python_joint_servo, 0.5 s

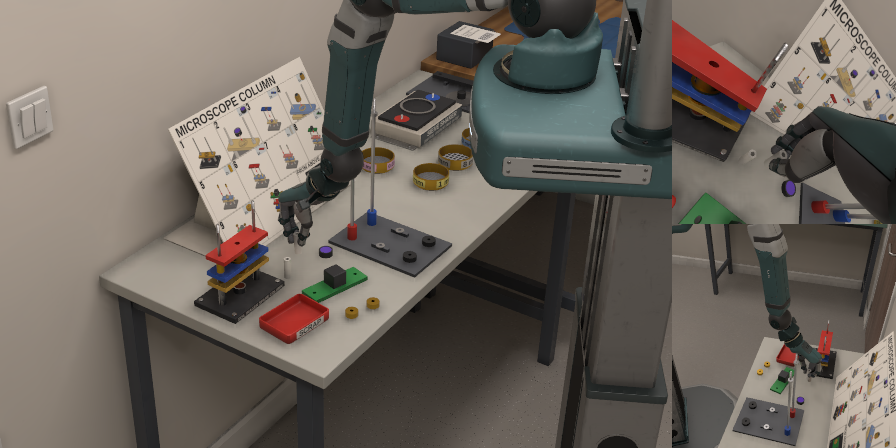R joints 42 96 76 -29 0, 466 -346 78, 0 0 -100, 74 -67 0, 4, tips 15 35 124, 24 55 126, 6 54 126. Torso joints 980. Base. Camera 172 1423 1220, 10 -84 -53, -99 -12 0
arm.servo_j([0.734, 1.670, 1.330, -0.500, -0.001])
arm.gripper.move(0.004)
arm.move_thumb(0.015, 0.035, 0.124)
arm.move_index(0.024, 0.055, 0.126)
arm.move_middle(0.006, 0.054, 0.126)
torso.move(0.980)
base.move(0.000, 0.000, 0.000)

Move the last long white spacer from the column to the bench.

arm.servo_j([0.737, 1.779, 1.198, -0.483, -0.004])
arm.gripper.move(0.000)
arm.move_thumb(0.016, 0.042, 0.122)
arm.move_index(0.023, 0.051, 0.124)
arm.move_middle(0.006, 0.052, 0.125)
base.move(0.000, 0.000, 0.001)
